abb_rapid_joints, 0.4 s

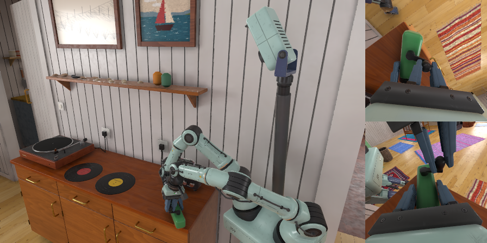R joints 54 26 -6 108 -137 -81 -161, 216 -344 45, 29 85 -44, 95 -32 0, 54. L joints -45 66 32 65 -55 69 -20, 265 -324 87, 15 -12 -98, 95 -24 17, 24. Torso joints 286. Camera 780 480 863, -56 -76 -32, -80 59 0
T_ROB_R: MoveAbsJ [53.5,25.6,-6.0,108.5,-137.2,-80.6,-161.3], vmax, fine, tool0;
T_ROB_R: g_MoveTo 53.8;
T_ROB_L: MoveAbsJ [-45.3,66.0,31.7,64.8,-54.5,69.0,-19.6], vmax, fine, tool0;
T_ROB_L: g_MoveTo 23.7;
Set_torso [286.2];

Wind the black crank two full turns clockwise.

T_ROB_R: MoveAbsJ [53.2,25.9,-6.0,108.2,-137.8,-80.2,-161.2], vmax, fine, tool0;
T_ROB_R: g_MoveTo 43.9;
T_ROB_L: MoveAbsJ [-39.4,71.1,46.4,64.0,-56.1,73.9,-81.2], vmax, fine, tool0;
T_ROB_L: g_MoveTo 0.1;
